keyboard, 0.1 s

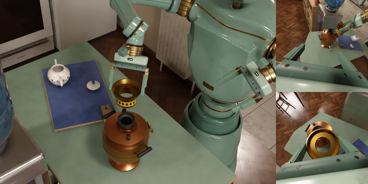R 9 833 866, -10 83 -54, -98 0 19, 102. L 332 758 780, -81 57 -17, -22 -2 98, 110. Base. Camera 1147, 4 70 71, 100 -6 0

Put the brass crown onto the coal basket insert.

R> d1 s18 x10
